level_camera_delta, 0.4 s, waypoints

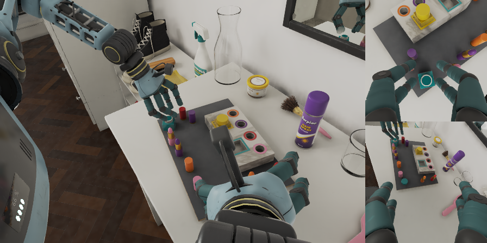R 60 321 200, 17 67 73, 95 -32 6, 112, tips 19 -66 131, 19 66 131, -19 66 131, -19 -66 131. L -82 491 570, 48 87 -14, -29 0 -96, 34, tips 19 25 131, 19 -25 131, -19 -25 131, -19 26 132. Camera 572, -7 69 72, 99 10 0

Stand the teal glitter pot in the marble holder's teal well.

R500500500500500500500 L499519499500500500499t500500500i500500500m500500500r500500500
